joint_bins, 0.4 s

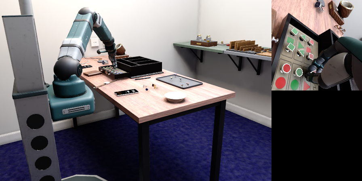R joints -54 46 76 19 -16, 473 582 57, 18 -4 -98, 39 92 3, 3, tips 15 36 125, 21 54 125, 4 55 126. Torso joints 469. Base. Camera -80 -1011 419, 39 87 -31, 91 -42 -3

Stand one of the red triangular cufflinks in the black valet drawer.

128 130 129 126 128 0 128 128 128 128 128 128 128 128 128 128 128 128 128
